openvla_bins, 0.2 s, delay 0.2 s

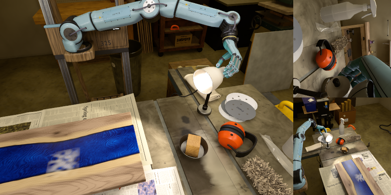R 351 -119 816, -52 82 25, 55 54 -63, 44, tips 15 17 124, 21 75 126, 3 76 126, -13 71 122, -28 73 110. Camera 671, -1 -75 -66

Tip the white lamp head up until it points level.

129 128 129 127 127 130 118 128 122 129 128 131 129 128 131 129 128 129 128 128 129 128
